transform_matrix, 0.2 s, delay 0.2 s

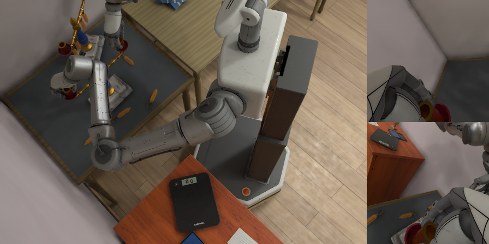R 605 -90 295, 0 0 -100, -7 100 0, 25, tips 16 33 134, 25 73 135, 7 73 135, -11 67 132. L 726 186 295, 0 0 -100, -95 -33 0, 23, tips 16 -32 134, 25 -70 135, 6 -72 135, -11 -68 132. Base. Camera -29 705 1702, 17 -34 -92, -95 -31 -7
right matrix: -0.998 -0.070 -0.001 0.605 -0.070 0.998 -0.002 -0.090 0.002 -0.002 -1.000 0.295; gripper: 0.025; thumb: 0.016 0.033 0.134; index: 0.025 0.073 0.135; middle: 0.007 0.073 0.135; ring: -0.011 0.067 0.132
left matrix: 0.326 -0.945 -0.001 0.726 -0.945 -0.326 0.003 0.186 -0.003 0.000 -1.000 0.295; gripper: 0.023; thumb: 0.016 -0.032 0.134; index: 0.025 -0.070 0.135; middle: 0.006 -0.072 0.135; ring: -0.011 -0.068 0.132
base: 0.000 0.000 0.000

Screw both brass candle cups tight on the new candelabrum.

right matrix: -0.775 0.632 -0.003 0.604 0.632 0.775 -0.005 -0.089 -0.001 -0.005 -1.000 0.295; gripper: 0.007; thumb: 0.021 0.074 0.114; index: 0.022 0.046 0.125; middle: 0.005 0.058 0.130
left matrix: -0.411 -0.911 -0.002 0.725 -0.911 0.411 -0.004 0.188 0.004 0.000 -1.000 0.296; gripper: 0.007; thumb: 0.020 -0.070 0.116; index: 0.022 -0.046 0.125; middle: 0.005 -0.057 0.129; ring: -0.011 -0.066 0.132
